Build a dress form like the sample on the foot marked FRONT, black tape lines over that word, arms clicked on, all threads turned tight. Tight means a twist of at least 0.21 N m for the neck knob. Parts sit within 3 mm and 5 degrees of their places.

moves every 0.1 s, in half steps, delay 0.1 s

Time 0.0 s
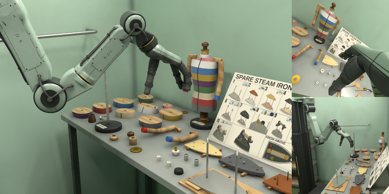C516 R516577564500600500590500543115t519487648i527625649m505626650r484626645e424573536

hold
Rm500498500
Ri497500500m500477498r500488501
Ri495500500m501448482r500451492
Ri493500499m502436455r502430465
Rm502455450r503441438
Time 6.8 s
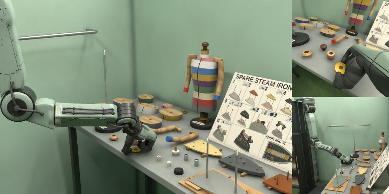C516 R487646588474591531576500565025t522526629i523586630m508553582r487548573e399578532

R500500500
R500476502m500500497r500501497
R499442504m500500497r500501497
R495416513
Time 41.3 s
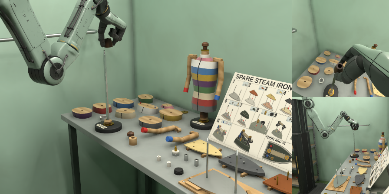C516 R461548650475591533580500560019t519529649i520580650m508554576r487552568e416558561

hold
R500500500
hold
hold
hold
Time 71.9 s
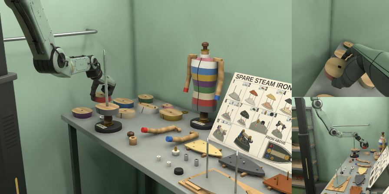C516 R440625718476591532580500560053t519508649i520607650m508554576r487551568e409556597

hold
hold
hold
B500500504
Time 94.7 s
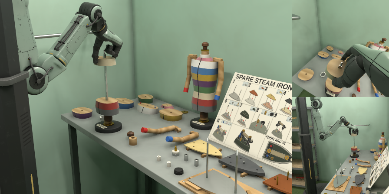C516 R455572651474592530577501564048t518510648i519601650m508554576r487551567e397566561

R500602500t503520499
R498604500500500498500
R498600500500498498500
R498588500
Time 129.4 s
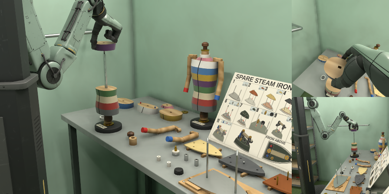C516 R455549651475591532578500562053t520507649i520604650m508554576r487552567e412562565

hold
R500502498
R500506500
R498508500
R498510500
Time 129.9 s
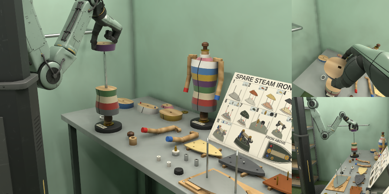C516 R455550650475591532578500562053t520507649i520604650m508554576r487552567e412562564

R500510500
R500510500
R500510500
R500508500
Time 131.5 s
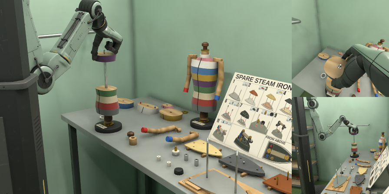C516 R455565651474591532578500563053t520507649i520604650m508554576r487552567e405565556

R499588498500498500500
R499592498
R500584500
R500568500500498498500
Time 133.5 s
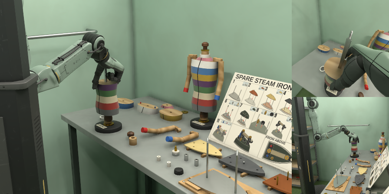C516 R455592651474591531576500565067t519498649i519614650m508553587r487550577e397566546

hold
hold
R514470487t500497500i500504500
R531442475t500494500i500506500
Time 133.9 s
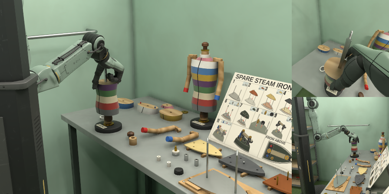C516 R455592650474591531576500565067t519498649i519614650m508552589r487548579e398566547

R558446481497502497500t500495500
R579464499493502496500
R590488527491502494500
R592508545489504493500
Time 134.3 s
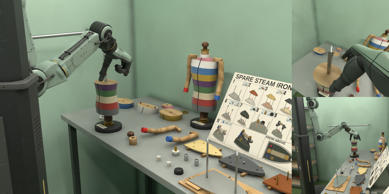C516 R472582649477593528577500564075t519492649i519620650m508552589r487548579e408564556

R589514555488504491500
R587514555490504491500
R584514552490506491500
R579514548490506489500
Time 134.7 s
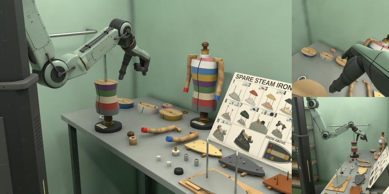C516 R490585659481596521579502562075t519492649i519620650m508552589r487548579e423558570

R566510543494504490500
R550508533496502493500
R527504517497502495500
hold
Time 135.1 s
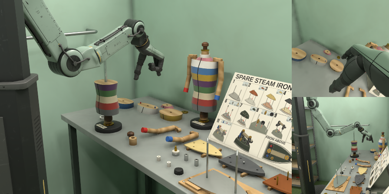C516 R504587667486598516580501560075t519492649i519620650m508552589r487548579e430553578

R498500500
hold
hold
hold
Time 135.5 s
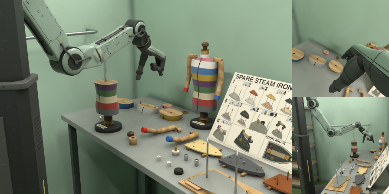C516 R503587667487598516580501560075t519492649i519620650m508552589r487548579e430553577

R500504500
R500512500e500512500
R500524500e500528500
R500538500e500538500
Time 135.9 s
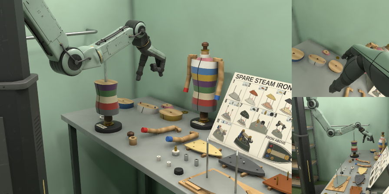C516 R504591667487598516580500560075t519492649i519620650m508552589r487548579e430556577

R500548502e498540500
R500550500e498540500
R500544500e500540500
R500538500e500540500
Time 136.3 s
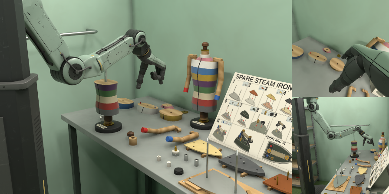C516 R504600667487598516580501560075t519492649i519620650m508552589r487548579e430565577

R500538500e500540500
R500538500e500540500
R498540500e500540500
R498538500e500540500
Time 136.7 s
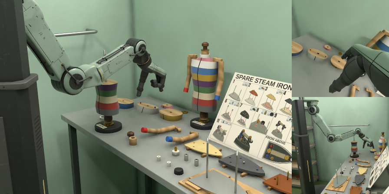C516 R504610667487598516580500560075t519492649i519620650m508552589r487548579e430574577

R500538500e500540500
R500540500e500540500
R500540500e500540500
R500536500e500540500
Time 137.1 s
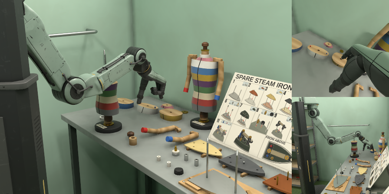C516 R504618667487598516580500560075t519492649i519620650m508552589r487548579e430583577

R500526500e501538502
R500514500e501524502
hold
R500498500
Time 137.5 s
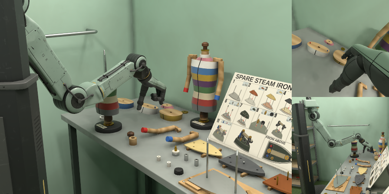C516 R504623667487598517580500560075t519492649i519620650m508552589r487548579e430588578

hold
hold
R530506522497502497500
R559510544491502494500
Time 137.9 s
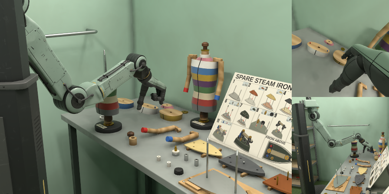C516 R508623670489598515581500559075t519492649i519620650m508552589r487548579e432587580

R568514550489502493500
R566516549492504492500
R559516544494504492500
R549518535494504492500
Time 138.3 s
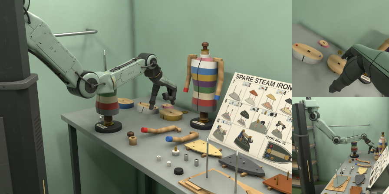C516 R521627679492599509582501558075t519492649i519620650m508552590r487548579e443574592

R542522529496504493500
R528526521497502495500
R516526512
R505516503
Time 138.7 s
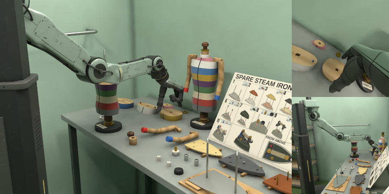C516 R528632684495600505583501556075t519492649i519620650m508552590r487548579e448565598

R502504500
R499502498500500498500
hold
hold
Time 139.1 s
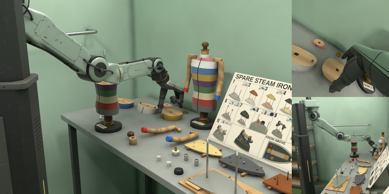C516 R528633684496600506583500556075t519492649i519620650m508552589r487548579e448565598

hold
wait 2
R502510500
R502520500
R502524500
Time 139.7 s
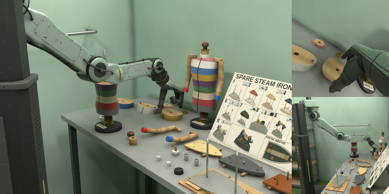C516 R528635684496600506583500556075t519492649i519620650m508552590r487548579e449564599

R500524500
R500520500
R500516500
hold
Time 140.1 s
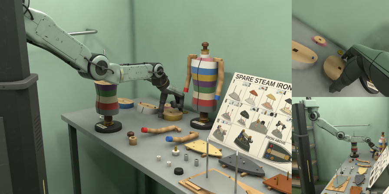C516 R528639684496600506583500556075t519492649i519620650m508552589r487548579e450563600

hold
R500500500t500502500
Rt500505500i500497500
Rt500505500
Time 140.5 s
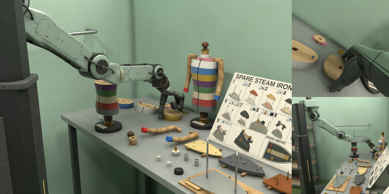C516 R528640684496600506583500556072t519494649i519619650m508552589r487548579e450563600

Rt500504500i500497500
Rt500504500i500496500
Rt500505500i500496500
Rt500504500i500496500
Rt500504500i500496500
Rt500498500i500496500
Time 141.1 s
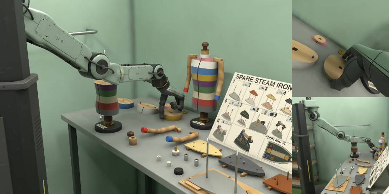C516 R528640684496600506583500556060t520502649i519611650m508552590r487548579e450563600

Rt500501500i500501500
Rt500508501i500494501m500500498r500500499
Rt500516500i501487501m500499496r500500496
Rt500519500i501482501
Rm500500496r500500496
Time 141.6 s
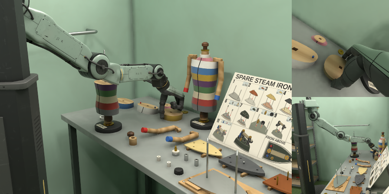C516 R528640684496600506583500556057t519505649i519610650m508551586r487548576e450563600

Rt501518500i501482500m500500496r500500497
Rm500500496r500500497
Rm500500496r500501497
R500494500m500500496r500501497
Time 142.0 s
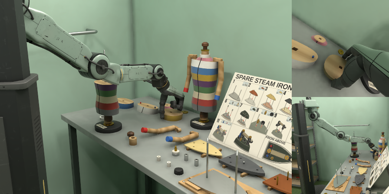C516 R528640684496600506583500556057t519504649i519609650m508552580r487549572e450563600

R498468500
R494440500m500501497r500501497
R482428500
R470430497498500500500
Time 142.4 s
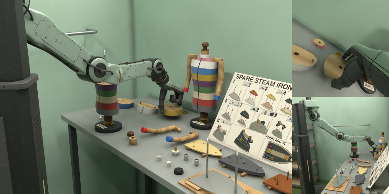C516 R526629684496600506583500556057t519504649i519609650m508553577r487550569e447567597

R459438490498502500500m500501498r500502499
R451446480500504500500
R448454469500506502500
R453454457498508501500
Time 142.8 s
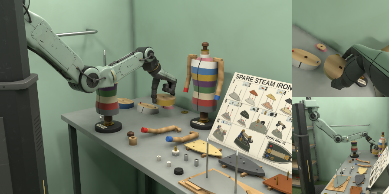C516 R516617680497600506584499554058t519504649i519609650m508554575r487552568e439576593

R461458449498510501500
R473468452500510502500
R482478463500508502500
R492488482
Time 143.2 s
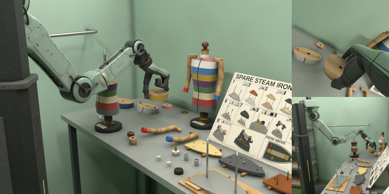C516 R510610669497600507588499547058t519504649i519609650m508554575r487552568e433582587

hold
R500498500
hold
hold
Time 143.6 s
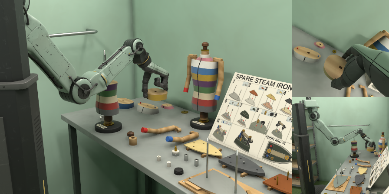C516 R509609669497600506588500547058t519504649i519609650m508554575r487552568e433582587

R500490500e500490502
R500478500e500478500
R500468500e500468500
R500458498e500462500
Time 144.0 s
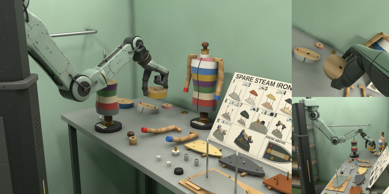C516 R510605669497600506588500547058t519504649i519609650m508554575r487552568e433578587

R500448498e501458502
R500450500e501458502
R498458500e500460502
R498460500e500460502
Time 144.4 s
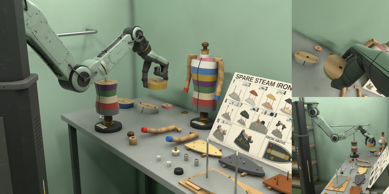C516 R509594669497600506588500547058t519504649i519609650m508554575r487552568e434569587

R500458500e500460502
R500458500e500460502
R500462500e500460500
R500462500e500460500
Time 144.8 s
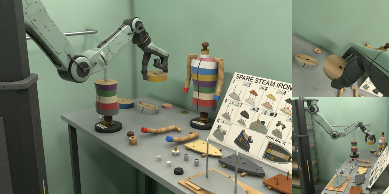C516 R510585669497600506588500547058t519504649i519609650m508554575r487552568e434560587

R500460500e500460500
R498458500e500460500
R498458500e500460500
R500458500e500460500
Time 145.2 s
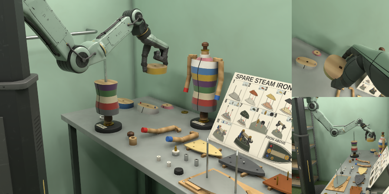C516 R509577669497600506588500547058t519504649i519609650m508554575r487552568e434551587

R500458500e500460500
R500460500e500460500
R500464500e498460500
R500472500e497462497
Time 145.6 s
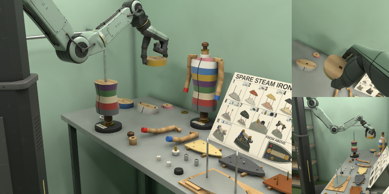C516 R510568669497600506588500547058t519504649i519609650m508554575r487552568e434542587

R500482498e497476497
hold
R498498500
hold
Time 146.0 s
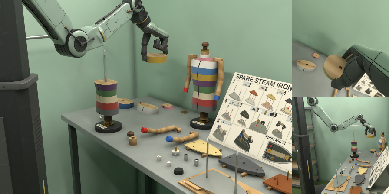C516 R510567669497600506588500547058t519504649i519609650m508554575r487552568e433539587

hold
hold
R468482486500496500500
R437468472500494500500
R418462463500492500500
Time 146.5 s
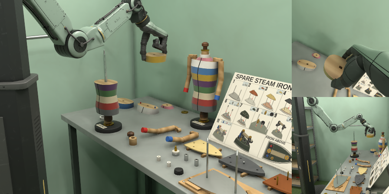C516 R505564667497600506587500549058t519504649i519609650m508554575r487552568e430542584

R409458461500490500500
R407456460498488501500
R411458461498488501500
R418462465500490502500t502518500
